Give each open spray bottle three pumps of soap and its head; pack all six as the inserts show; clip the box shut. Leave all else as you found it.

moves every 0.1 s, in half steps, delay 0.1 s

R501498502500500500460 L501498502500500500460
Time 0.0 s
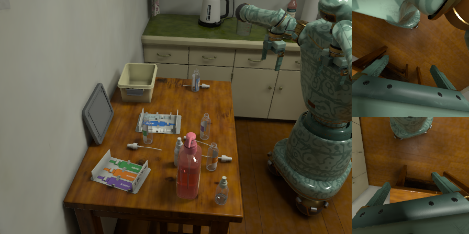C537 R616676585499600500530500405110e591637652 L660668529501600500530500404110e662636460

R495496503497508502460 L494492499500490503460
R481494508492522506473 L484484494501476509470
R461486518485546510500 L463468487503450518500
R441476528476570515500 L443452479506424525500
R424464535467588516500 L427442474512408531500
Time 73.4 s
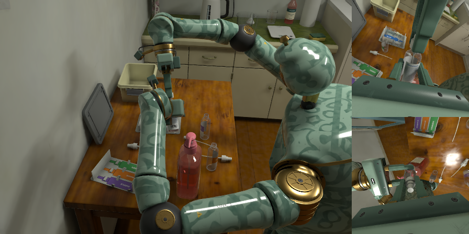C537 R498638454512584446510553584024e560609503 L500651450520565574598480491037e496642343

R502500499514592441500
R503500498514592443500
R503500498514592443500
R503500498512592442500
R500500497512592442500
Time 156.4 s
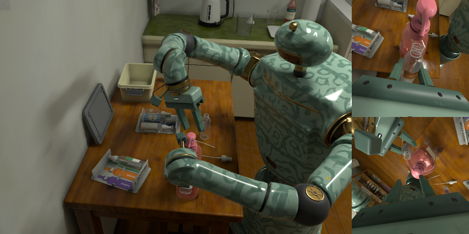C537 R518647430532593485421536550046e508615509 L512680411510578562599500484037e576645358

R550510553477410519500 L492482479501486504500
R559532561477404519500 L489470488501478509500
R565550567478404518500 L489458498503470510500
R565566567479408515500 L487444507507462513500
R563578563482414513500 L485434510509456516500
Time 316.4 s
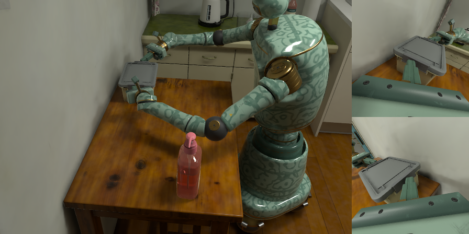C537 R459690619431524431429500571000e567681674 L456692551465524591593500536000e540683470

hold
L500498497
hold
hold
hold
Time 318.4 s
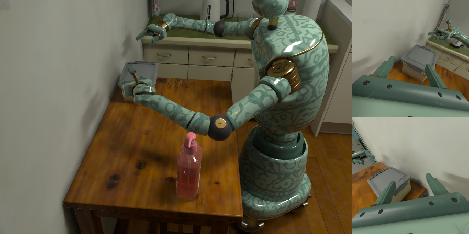C537 R459670634432524431429500570080e568670680 L456672536465524591593500536080e541672459

hold
hold
hold
hold
hold
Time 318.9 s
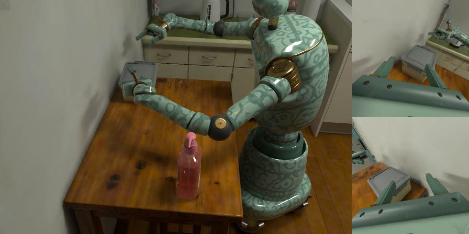C537 R459670634432524431429500570080e568670680 L456672536465524591593500536080e541673459

hold
hold
hold
hold
hold
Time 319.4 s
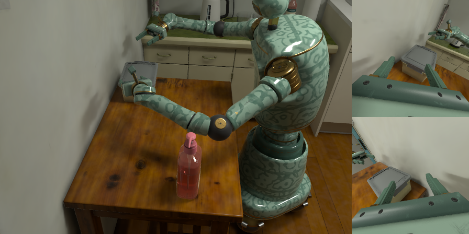C537 R459670634432524431429500570080e568670680 L456672536465524591593500536080e541673459

hold
hold
hold
hold
hold
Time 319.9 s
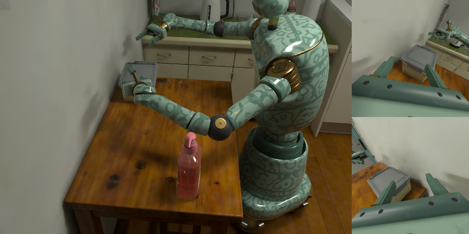C537 R459670634432524431429500570080e568670680 L456672536465524591593500536080e541673459

done
